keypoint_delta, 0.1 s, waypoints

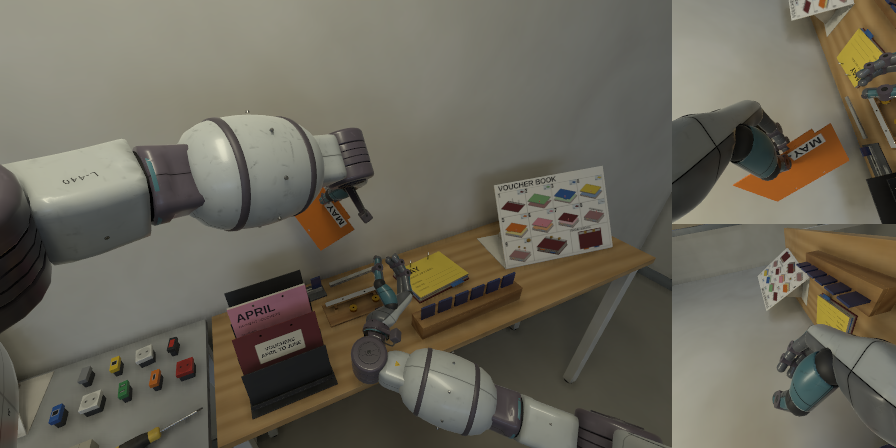R 75 565 649, -15 -58 80, 75 46 47, 33, tips 21 31 153, 34 85 155, 9 85 154. L -58 368 676, -60 66 45, -62 -4 -78, 0, tips 21 -50 153, 32 -66 154, 7 -65 154. Base. Camera 822, -6 55 83, 99 10 0

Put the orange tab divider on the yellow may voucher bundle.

R503454484435515467429483478t500500500i500500500m500500500 L519512490495485516504487520t504472488i497515493m500514493 B500500500
